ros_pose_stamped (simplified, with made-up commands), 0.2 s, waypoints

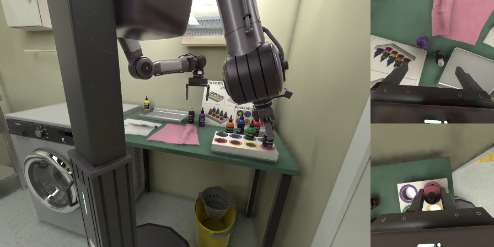R 414 -322 98, 13 -33 -94, -93 -37 0, 36. L 540 138 165, 0 0 -100, -58 82 0, 110. Base. Camera -282 -457 343, 73 60 -32, 65 -76 4
right_pose: {position: {x: 0.4142, y: -0.3224, z: 0.0980}, orientation: {x: 0.815, y: -0.550, z: 0.150, w: 0.100}}
right_gripper: {position: 0.0359}
left_pose: {position: {x: 0.5403, y: 0.1375, z: 0.1655}, orientation: {x: -0.303, y: 0.953, z: 0.000, w: 0.000}}
left_gripper: {position: 0.1100}
base: {forward: 0.0000, left: 0.0000, turn_left: 0.000}

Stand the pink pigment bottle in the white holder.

right_pose: {position: {x: 0.4146, y: -0.3222, z: 0.0767}, orientation: {x: 0.817, y: -0.547, z: 0.150, w: 0.100}}
right_gripper: {position: 0.0489}
left_pose: {position: {x: 0.5399, y: 0.1378, z: 0.1657}, orientation: {x: -0.304, y: 0.953, z: 0.000, w: 0.001}}
base: {forward: 0.0000, left: 0.0000, turn_left: -0.002}
